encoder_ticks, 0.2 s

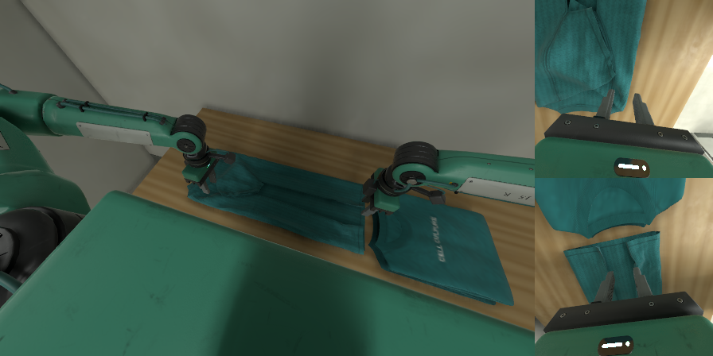R joints 98 49 -113 130 -96 74 -9, 424 -193 131, -1 0 -100, -100 0 1, 35. L joints 99 72 -118 139 82 -77 -23, 346 299 122, -9 0 -100, -100 1 9, 35. Torso joints 654. Base. Head 18 57. Camera 121 23 632, 51 17 -84, 31 -95 0
3163,2606,766,3523,952,2890,1940,35,3178,2863,707,3633,2981,1169,1788,35,654,0,0,2048,2256,2697

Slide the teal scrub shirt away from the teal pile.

3162,2606,769,3506,962,2886,1891,35,3171,2830,717,3637,2983,1173,1850,35,654,0,0,2048,2256,2697
